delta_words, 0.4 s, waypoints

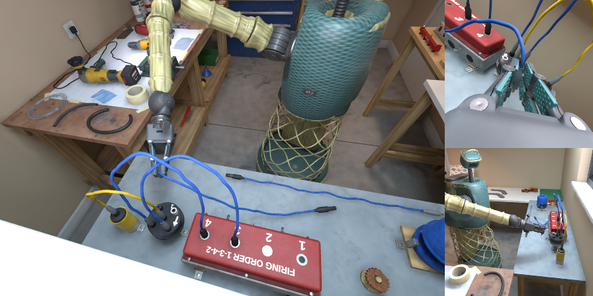R -234 523 332, 3 37 -93, -98 -19 -11, 13. Base. Camera 1536, -6 79 61, 100 8 0

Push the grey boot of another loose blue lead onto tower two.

R left 1 up 2 near 33 tipnear 12 cw 3 tipright 7 close 13 B500500500
